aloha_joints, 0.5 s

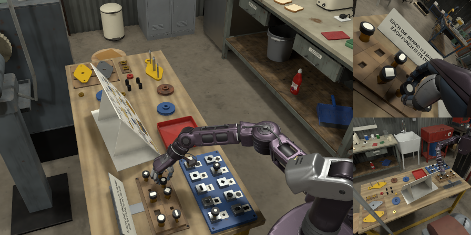R joints 88 16 -105 63 118 -44 -39, 585 44 879, 1 0 -100, 27 96 0, 23, tips 13 21 104, 20 57 105, 5 56 105, -9 33 55, -18 33 49. Torso joints 625. Base. Camera -82 446 1843, 63 -43 -65, -57 -83 1
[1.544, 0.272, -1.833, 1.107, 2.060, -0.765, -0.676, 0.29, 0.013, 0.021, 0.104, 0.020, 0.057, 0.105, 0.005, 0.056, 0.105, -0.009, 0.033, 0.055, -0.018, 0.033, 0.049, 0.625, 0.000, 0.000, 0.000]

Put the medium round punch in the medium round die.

[1.614, 0.315, -1.813, 1.176, 2.056, -0.811, -0.624, 0.10, 0.014, 0.033, 0.101, 0.019, 0.050, 0.103, 0.005, 0.051, 0.103, -0.009, 0.033, 0.052, -0.018, 0.033, 0.046, 0.625, 0.000, 0.000, 0.000]
